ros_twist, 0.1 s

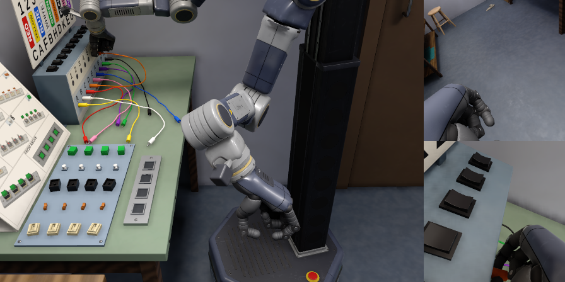R 552 -492 909, 25 4 -97, -41 -90 -14, 0, tips 14 37 104, 19 57 107, 6 45 63, -11 43 56, -22 42 51. L 259 538 955, 13 19 -97, 95 -29 7, 10, tips 18 -29 106, 18 -65 107, 6 -43 74, -10 -40 66, -22 -39 59. Base. Camera 445 1000 1531, -17 -79 -58, -97 23 -4

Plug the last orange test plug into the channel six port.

right_twist: {linear: {x: 0.022, y: -0.008, z: -0.002}, angular: {x: 0.00, y: 0.07, z: -0.16}}
right_gripper: {position: 0.000}
right_thumb: {thumb_x: 0.000, thumb_y: 0.000, thumb_z: 0.000}
right_index: {index_x: 0.000, index_y: 0.000, index_z: 0.000}
right_middle: {middle_x: 0.000, middle_y: 0.000, middle_z: 0.000}
right_ring: {ring_x: 0.000, ring_y: 0.000, ring_z: 0.000}
right_little: {little_x: 0.000, little_y: 0.000, little_z: 0.000}
left_twist: {linear: {x: 0.000, y: 0.000, z: 0.000}, angular: {x: 0.00, y: 0.00, z: 0.00}}
left_gripper: {position: 0.010}
left_thumb: {thumb_x: 0.000, thumb_y: 0.000, thumb_z: 0.000}
left_index: {index_x: 0.000, index_y: 0.000, index_z: 0.000}
left_middle: {middle_x: 0.000, middle_y: 0.000, middle_z: 0.000}
left_ring: {ring_x: 0.000, ring_y: 0.000, ring_z: 0.000}
left_little: {little_x: 0.000, little_y: 0.000, little_z: 0.000}
cmd_vel: {linear: {x: 0.000, y: 0.000}, angular: {z: 0.00}}
